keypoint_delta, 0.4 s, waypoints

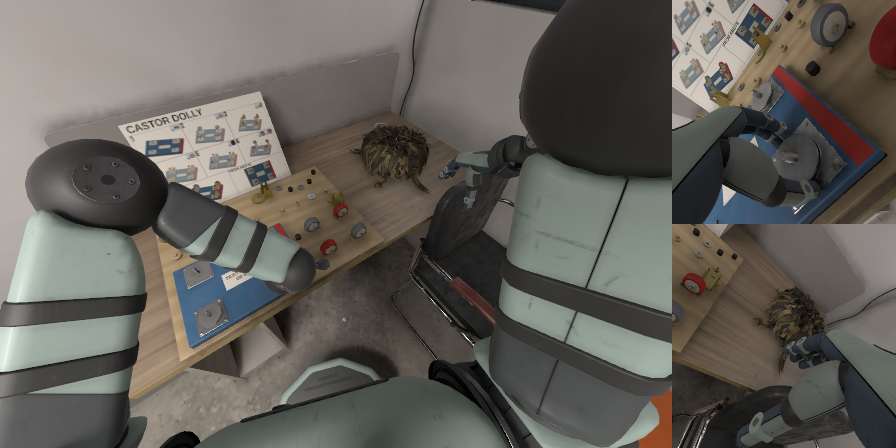R 262 344 362, 0 100 0, -22 0 97, 81, tips 13 -10 103, 18 89 104, 3 90 105, -11 90 102. L -137 552 265, 0 100 0, 54 0 -84, 48, tips 14 -7 105, 20 -68 105, 5 -67 105, -9 -36 47. Base. Camera 594, 0 79 61, 100 0 0

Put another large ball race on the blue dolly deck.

R500500500 L499491500507499490494499510t500506500i500492500m500491500r500501502 B500500500
